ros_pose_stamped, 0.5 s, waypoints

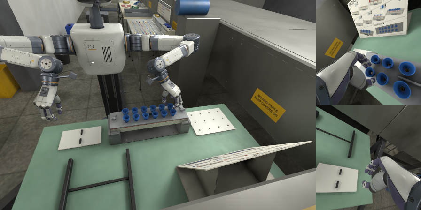R 486 -207 166, -1 1 -100, 92 -38 -1, 26, tips 15 27 125, 24 67 125, 6 68 125, -10 40 66, -21 39 60. L 489 340 145, 0 0 -100, -64 -77 0, 39, tips 15 -20 124, 24 -74 125, 6 -74 125, -10 -41 61, -22 -39 55. Base. Camera 1085 97 690, -73 21 -65, 24 97 5
right_pose: {position: {x: 0.4861, y: -0.2074, z: 0.1655}, orientation: {x: -0.831, y: -0.556, z: 0.002, w: 0.005}}
right_gripper: {position: 0.0260}
right_thumb: {thumb_x: 0.0153, thumb_y: 0.0266, thumb_z: 0.1246}
right_index: {index_x: 0.0235, index_y: 0.0673, index_z: 0.1252}
right_middle: {middle_x: 0.0063, middle_y: 0.0679, middle_z: 0.1251}
right_ring: {ring_x: -0.0099, ring_y: 0.0400, ring_z: 0.0656}
right_little: {little_x: -0.0214, little_y: 0.0393, little_z: 0.0597}
left_pose: {position: {x: 0.4891, y: 0.3400, z: 0.1450}, orientation: {x: 0.941, y: -0.339, z: -0.002, w: 0.000}}
left_gripper: {position: 0.0391}
left_thumb: {thumb_x: 0.0153, thumb_y: -0.0197, thumb_z: 0.1238}
left_index: {index_x: 0.0238, index_y: -0.0738, index_z: 0.1249}
left_middle: {middle_x: 0.0062, middle_y: -0.0740, middle_z: 0.1248}
left_ring: {ring_x: -0.0097, ring_y: -0.0409, ring_z: 0.0606}
left_little: {little_x: -0.0216, little_y: -0.0393, little_z: 0.0554}
base: {forward: 0.0000, left: 0.0000, turn_left: 0.000}

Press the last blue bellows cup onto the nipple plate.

right_pose: {position: {x: 0.4856, y: -0.2074, z: 0.1656}, orientation: {x: -0.831, y: -0.556, z: 0.002, w: 0.006}}
right_gripper: {position: 0.0271}
right_thumb: {thumb_x: 0.0151, thumb_y: 0.0251, thumb_z: 0.1245}
right_index: {index_x: 0.0239, index_y: 0.0668, index_z: 0.1254}
right_middle: {middle_x: 0.0058, middle_y: 0.0679, middle_z: 0.1254}
right_ring: {ring_x: -0.0100, ring_y: 0.0409, ring_z: 0.0652}
right_little: {little_x: -0.0212, little_y: 0.0395, little_z: 0.0601}
left_pose: {position: {x: 0.4755, y: 0.3940, z: 0.1984}, orientation: {x: 0.913, y: -0.407, z: -0.002, w: 0.000}}
left_gripper: {position: 0.0697}
left_thumb: {thumb_x: 0.0153, thumb_y: -0.0042, thumb_z: 0.1245}
left_index: {index_x: 0.0238, index_y: -0.0897, index_z: 0.1259}
left_middle: {middle_x: 0.0063, middle_y: -0.0892, middle_z: 0.1255}
left_ring: {ring_x: -0.0097, ring_y: -0.0408, ring_z: 0.0639}
left_little: {little_x: -0.0213, little_y: -0.0384, little_z: 0.0591}
base: {forward: -0.0002, left: 0.0000, turn_left: 0.001}
